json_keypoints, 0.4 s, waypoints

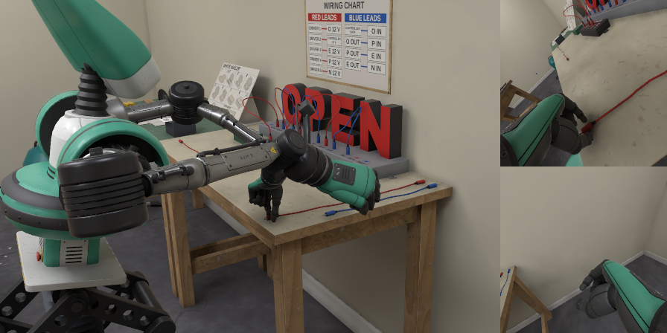R 487 -361 202, 51 49 -71, 69 -72 0, 6, tips 15 32 125, 16 61 125, 6 43 74, -10 40 66, -22 40 59. L 505 42 16, 0 4 -100, -12 -99 -4, 10, tips 15 -30 124, 15 -65 125, 6 -44 74, -10 -40 66, -22 -39 59. Base. Camera -95 -1111 578, 41 86 -31, 89 -45 -6
{"right": {"points": [426.7, -419.5, 287.9, 478.6, -352.0, 202.4, 496.3, -370.5, 202.4], "thumb": [14.9, 31.8, 124.8], "index": [15.7, 61.4, 125.4], "middle": [6.2, 43.4, 74.4], "ring": [-9.6, 40.3, 65.5], "little": [-21.7, 39.6, 59.3]}, "left": {"points": [505.5, 37.2, 135.5, 503.3, 27.1, 15.0, 506.9, 56.7, 16.1], "thumb": [14.7, -29.5, 124.4], "index": [15.3, -64.9, 125.3], "middle": [6.1, -44.0, 74.0], "ring": [-9.9, -39.8, 66.3], "little": [-21.7, -39.3, 59.3]}, "base": [0.0, 0.0, 0.000]}

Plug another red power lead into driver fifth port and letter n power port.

{"right": {"points": [427.1, -419.3, 287.7, 479.0, -351.8, 202.1, 496.7, -370.2, 202.1], "thumb": [14.9, 31.6, 124.2], "index": [15.0, 61.6, 125.3], "middle": [6.1, 43.3, 74.5], "ring": [-9.6, 40.4, 65.3], "little": [-21.6, 39.6, 59.4]}, "left": {"points": [505.5, 37.2, 133.3, 503.4, 29.6, 12.9, 506.4, 54.4, 13.9], "thumb": [14.8, -33.4, 124.1], "index": [15.3, -59.9, 125.3], "middle": [5.8, -43.3, 73.5], "ring": [-9.9, -39.8, 66.5], "little": [-21.5, -39.3, 59.3]}, "base": [0.0, -0.1, 0.000]}
